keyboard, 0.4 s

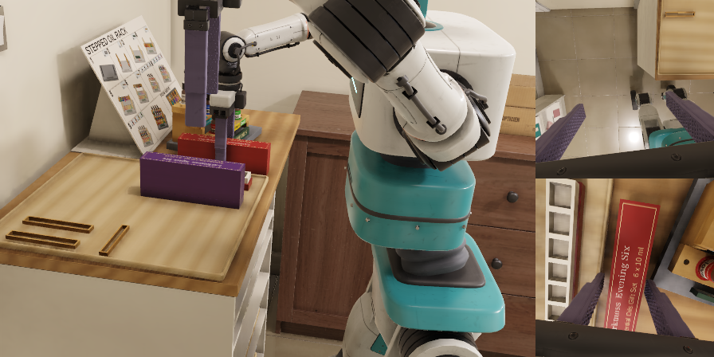R -69 595 1455, 0 100 0, 17 0 99, 64. L -70 263 830, 0 100 0, 4 0 100, 128. Base. Camera 631, 2 41 91, 100 -6 0

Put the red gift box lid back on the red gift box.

R> f1 x36
